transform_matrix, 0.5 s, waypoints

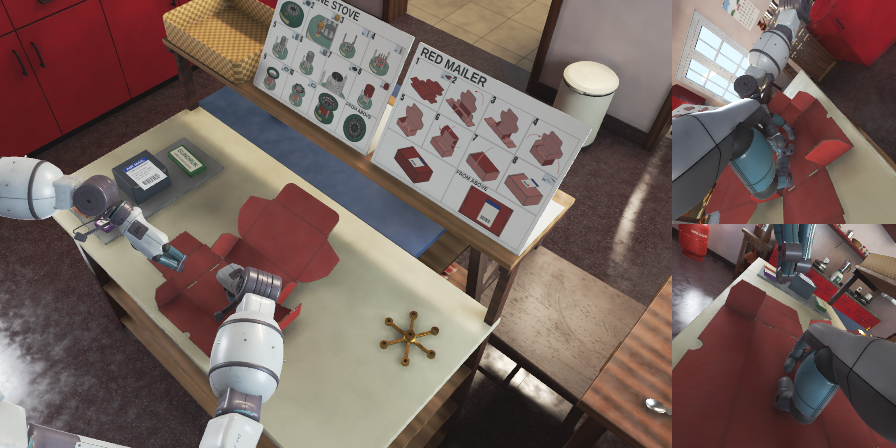R 618 -13 -1, 3 8 -100, 26 96 9, 3, tips 26 42 130, 27 76 133, 9 54 91. L 552 117 102, 36 -22 -91, -4 97 -25, 5, tips 24 -40 133, 26 -76 136, 9 -54 92. Base. Camera 181 -788 1302, 47 45 -76, 69 -72 0
right matrix: -0.966 0.258 0.028 0.618 0.260 0.962 0.084 -0.013 -0.005 0.088 -0.996 -0.001; gripper: 0.003; thumb: 0.026 0.042 0.130; index: 0.027 0.076 0.133; middle: 0.009 0.054 0.091
left matrix: -0.933 -0.036 0.359 0.552 -0.123 0.967 -0.223 0.117 -0.339 -0.252 -0.906 0.102; gripper: 0.005; thumb: 0.024 -0.040 0.133; index: 0.026 -0.076 0.136; middle: 0.009 -0.054 0.092
base: 0.000 0.000 0.000

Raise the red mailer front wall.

right matrix: -0.966 0.256 0.026 0.617 0.257 0.963 0.083 -0.014 -0.004 0.087 -0.996 -0.009; gripper: 0.008; thumb: 0.024 0.038 0.133; index: 0.026 0.078 0.135
left matrix: -0.935 -0.034 0.352 0.503 -0.120 0.966 -0.227 0.118 -0.333 -0.255 -0.908 0.070; middle: 0.009 -0.054 0.093
